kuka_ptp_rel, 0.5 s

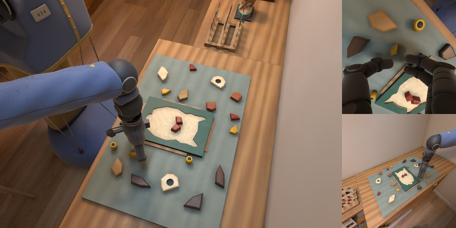R joints 113 45 -117 117 -73 9 25, 678 -257 51, 0 0 -100, -70 71 0, 25, tips 0 -24 159, 15 23 161, -15 23 160. Torso joints 611. Base. Camera 979 -579 893, -26 49 -83, 88 47 0

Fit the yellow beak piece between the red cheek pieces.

PTP_REL {A1 0.45, A2 2.48, A3 -0.69, A4 1.11, A5 -0.48, A6 -0.64, A7 1.58}
GRIP(25.2)
